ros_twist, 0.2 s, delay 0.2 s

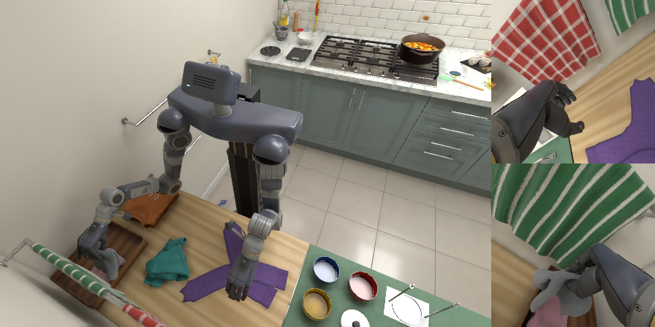R 584 -293 987, 40 2 -92, 92 4 40, 5, tips 11 28 124, 23 46 124, 3 48 126, -12 47 122, -28 88 110. L 445 240 994, 17 -1 -98, -98 6 -17, 47, tips 15 -16 125, 21 -78 125, 4 -78 125, -13 -78 122, -27 -80 109. Base. Camera 634 423 1899, -58 -33 -75, -44 90 -6

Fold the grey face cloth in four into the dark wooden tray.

right_twist: {linear: {x: 0.000, y: -0.166, z: -0.014}, angular: {x: 0.01, y: -0.05, z: -0.02}}
right_gripper: {position: 0.000}
right_thumb: {thumb_x: 0.000, thumb_y: 0.000, thumb_z: 0.000}
right_index: {index_x: 0.000, index_y: 0.000, index_z: 0.000}
right_middle: {middle_x: 0.000, middle_y: 0.000, middle_z: 0.000}
right_ring: {ring_x: 0.000, ring_y: 0.000, ring_z: 0.000}
right_little: {little_x: 0.000, little_y: 0.000, little_z: 0.000}
left_twist: {linear: {x: 0.000, y: -0.002, z: 0.000}, angular: {x: 0.00, y: 0.00, z: 0.00}}
left_gripper: {position: 0.047}
left_thumb: {thumb_x: 0.000, thumb_y: 0.000, thumb_z: 0.000}
left_index: {index_x: 0.000, index_y: 0.000, index_z: 0.000}
left_middle: {middle_x: 0.000, middle_y: 0.000, middle_z: 0.000}
left_ring: {ring_x: 0.000, ring_y: 0.000, ring_z: 0.000}
left_little: {little_x: 0.000, little_y: 0.000, little_z: 0.000}
cmd_vel: {linear: {x: 0.000, y: 0.000}, angular: {z: 0.00}}
